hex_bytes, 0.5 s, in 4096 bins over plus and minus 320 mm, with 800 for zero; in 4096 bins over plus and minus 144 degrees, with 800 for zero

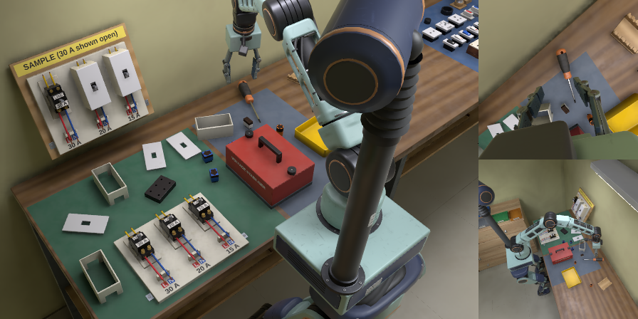R 13 993 1358, -3 99 12, 97 0 26, 75. Base. Camera 1920, 0 71 70, 100 -1 0

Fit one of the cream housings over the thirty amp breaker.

6FD6D279D7D07E59D072D800800800
